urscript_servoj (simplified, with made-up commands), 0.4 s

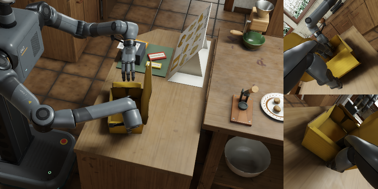R joints 61 42 -55 68 105 -76 -74, 630 -136 820, 4 -2 -100, -21 98 -3, 14, tips 16 39 123, 26 69 124, 6 68 125, -14 68 122. L joints 25 39 -10 111 83 -81 -40, 548 132 924, 10 -24 -97, -18 95 -25, 81, tips 17 3 124, 28 -93 125, 6 -96 124, -17 -96 121. Torso joints 596. Base. Camera 861 -1195 2179, -12 69 -72, 98 21 4
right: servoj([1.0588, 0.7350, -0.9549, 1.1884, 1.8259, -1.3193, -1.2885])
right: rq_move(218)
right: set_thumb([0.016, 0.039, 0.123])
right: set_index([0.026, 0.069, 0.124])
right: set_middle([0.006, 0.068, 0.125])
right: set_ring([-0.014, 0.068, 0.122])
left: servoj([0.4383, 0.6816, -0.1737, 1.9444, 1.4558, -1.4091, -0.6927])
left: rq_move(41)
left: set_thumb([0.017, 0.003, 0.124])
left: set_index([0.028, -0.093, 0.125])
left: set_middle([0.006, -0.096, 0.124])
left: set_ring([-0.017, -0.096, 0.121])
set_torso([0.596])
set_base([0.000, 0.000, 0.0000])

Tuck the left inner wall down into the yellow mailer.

right: servoj([1.0574, 0.7265, -0.9612, 1.1763, 1.8195, -1.3160, -1.2934])
right: rq_move(255)
right: set_thumb([0.018, 0.047, 0.121])
right: set_ring([-0.014, 0.067, 0.121])
left: servoj([0.4008, 0.6406, -0.2214, 1.8783, 1.4315, -1.3533, -0.7799])
left: rq_move(110)
left: set_thumb([0.017, -0.010, 0.124])
left: set_index([0.026, -0.083, 0.124])
left: set_middle([0.006, -0.083, 0.124])
left: set_ring([-0.016, -0.084, 0.121])
